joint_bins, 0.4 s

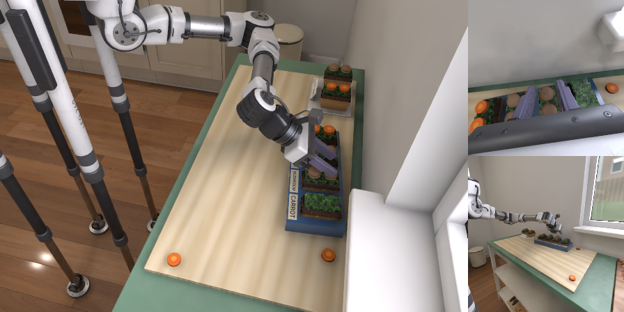R joints -27 78 94 122 155 91 -87, 744 -255 930, 78 -9 -61, -12 -99 0, 42. Torso joints 652. Base. Camera 547 -847 1545, -3 70 -71, 100 4 0

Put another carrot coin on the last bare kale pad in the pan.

168 158 130 127 93 141 92 98 128 128 128 128
